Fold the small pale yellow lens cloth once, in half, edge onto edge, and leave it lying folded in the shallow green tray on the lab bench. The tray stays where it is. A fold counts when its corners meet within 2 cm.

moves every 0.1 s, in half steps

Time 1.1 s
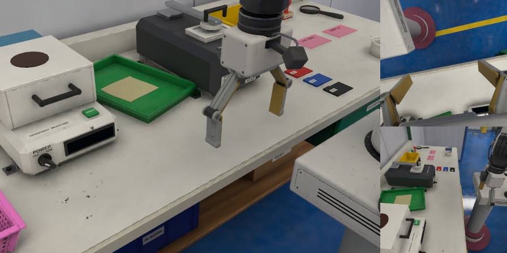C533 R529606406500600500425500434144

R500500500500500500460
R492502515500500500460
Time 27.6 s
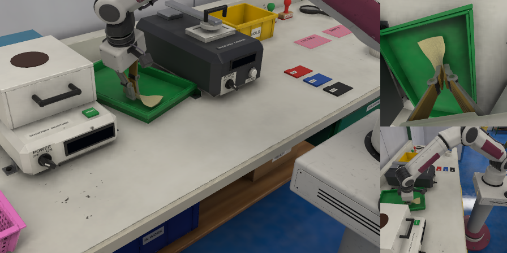C533 R469642500507595531444529422002

hold
hold
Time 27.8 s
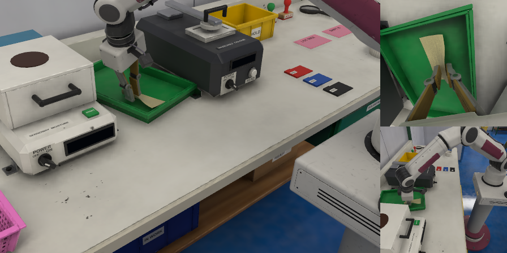C533 R469642500507595531444529422014

hold
R498498500500500500516
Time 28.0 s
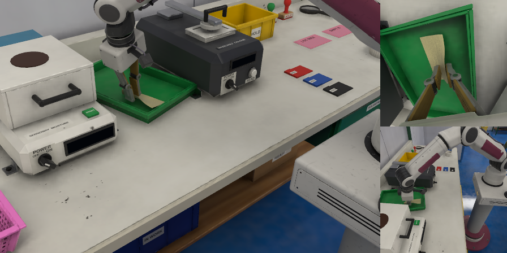C533 R469642500507595531444529422014

R495490495500500502500
R493482488497500503507
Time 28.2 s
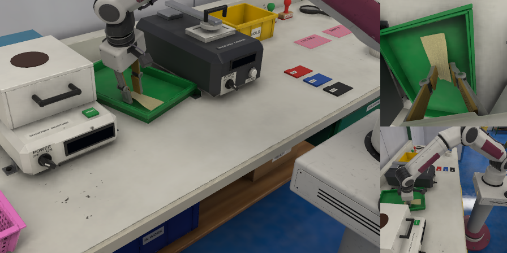C533 R469642500507595531444529422030

R493472486495500505500
R495464486492500506521
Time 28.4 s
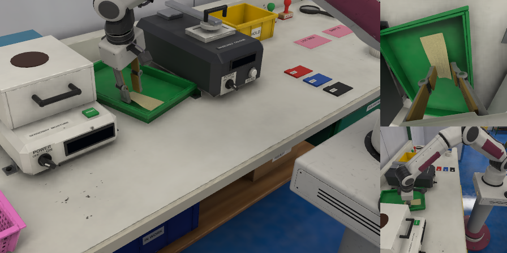C533 R468640499506595530444528422034

R509444490487500509500
R523426489483500510527
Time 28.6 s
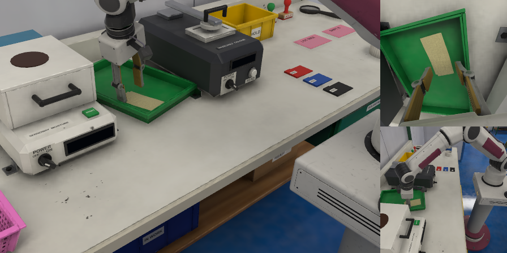C533 R468636498504596527443525421055

R544408489478500513500
R557404486476500514500
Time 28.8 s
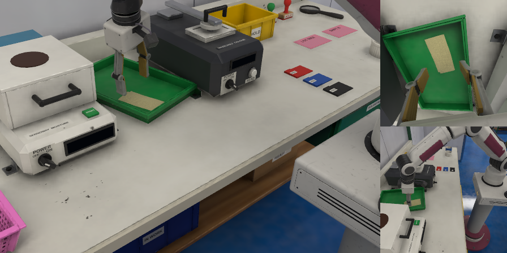C533 R470631497501597524443520420074

R566408486476500514500
R560420484478500513500
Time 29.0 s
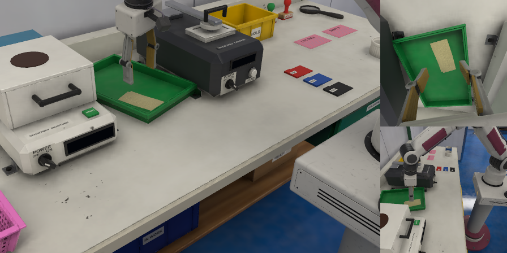C533 R476621496496599515442510419074

R542448490
R522474493
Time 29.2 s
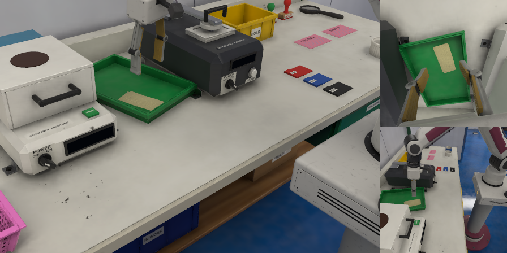C533 R480616495492599510442504419074

hold
hold
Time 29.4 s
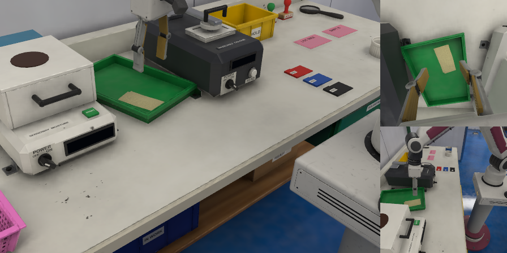C533 R482615494492599509442503419074

hold
hold
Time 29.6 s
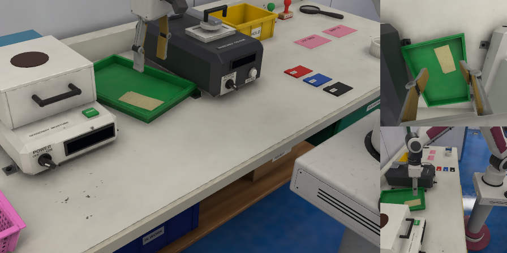C533 R482615494492599509442503419074

hold
hold
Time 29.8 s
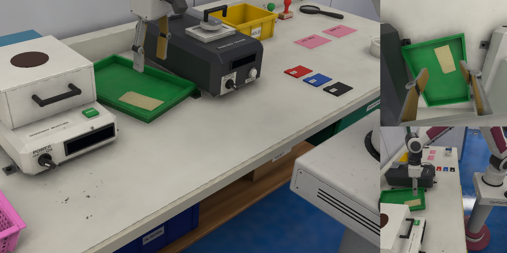C533 R482615494492599509442503419074

hold
hold
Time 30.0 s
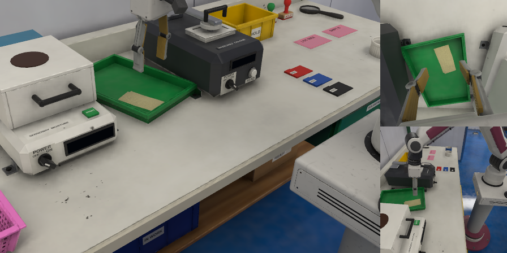C533 R481615494492599509442503419074

hold
hold
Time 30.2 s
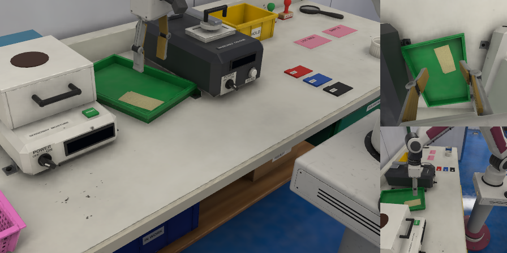C533 R481615494492599509442503419074

done
